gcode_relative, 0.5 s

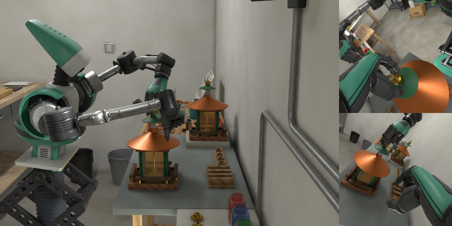R 506 -263 284, -2 34 -94, 11 94 34, 24, tips 15 20 124, 15 74 125, 6 43 74, -10 40 66, -21 39 59. L 431 -14 306, -1 1 -100, 34 94 0, 42, tips 15 -18 125, 24 -75 125, 6 -75 125, -10 -40 66, -21 -39 59. Base. Camera 573 -1692 700, -4 97 -23, 100 4 -1

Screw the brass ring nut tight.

T1 G91 G1 X0.0 Y0.0 Z0.0 A0.0 B0.0 C0.0 S24.3
T2 G91 G1 X0.2 Y-0.5 Z-0.5 A0.6 B-0.1 C58.2 S42.2
